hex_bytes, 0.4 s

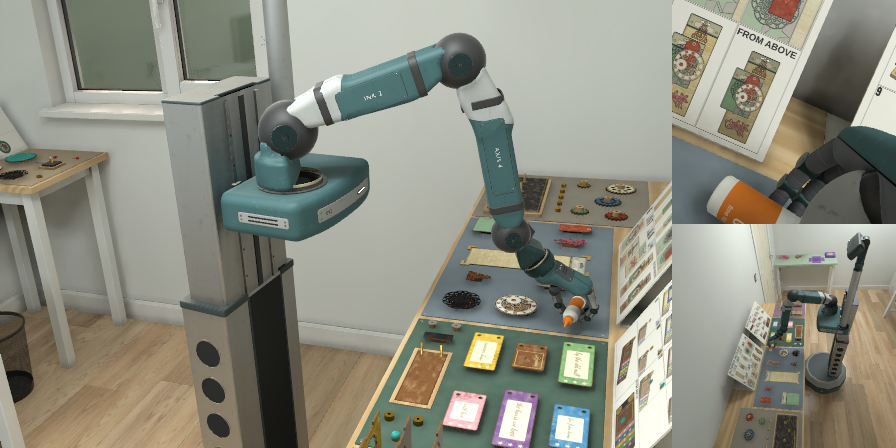R 449 767 1350, 15 95 29, 88 0 -47, 24, tips 16 27 124, 21 67 125, 4 66 125. Base. Camera 807, -2 37 93, 100 6 0

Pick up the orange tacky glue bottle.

88D7FA6638077E27E1E72800800800800800800800800800800800800
